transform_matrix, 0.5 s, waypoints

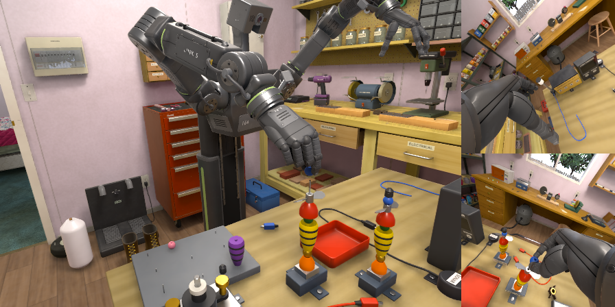R 602 -375 245, 11 32 -94, 95 -30 0, 3, tips 13 28 104, 13 51 105, 5 37 53, -8 35 47, -18 35 43. L 554 133 425, 0 0 -100, -100 0 0, 81, tips 13 10 103, 18 -89 104, 3 -90 105, -11 -90 102, -24 -88 86. Base. Camera 852 -763 419, -72 62 -31, 66 75 -5
right matrix: 0.280 0.954 0.106 0.602 0.897 -0.300 0.324 -0.375 0.341 0.004 -0.940 0.245; gripper: 0.003; thumb: 0.013 0.028 0.104; index: 0.013 0.051 0.105; middle: 0.005 0.037 0.053; ring: -0.008 0.035 0.047; little: -0.018 0.035 0.043
left matrix: 0.001 -1.000 -0.002 0.554 -1.000 -0.001 0.002 0.133 -0.002 0.002 -1.000 0.425; gripper: 0.081; thumb: 0.013 0.010 0.103; index: 0.018 -0.089 0.104; middle: 0.003 -0.090 0.105; ring: -0.011 -0.090 0.102; little: -0.024 -0.088 0.086
base: 0.000 0.000 0.000

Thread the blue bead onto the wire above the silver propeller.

right matrix: 0.280 0.953 0.112 0.604 0.897 -0.302 0.323 -0.376 0.342 0.010 -0.940 0.240; gripper: 0.000; thumb: 0.014 0.040 0.100; index: 0.015 0.039 0.101; middle: 0.005 0.038 0.053; ring: -0.008 0.035 0.048
left matrix: 0.001 -1.000 -0.001 0.553 -1.000 -0.001 0.001 0.133 -0.001 0.001 -1.000 0.425
base: 0.000 0.000 0.001
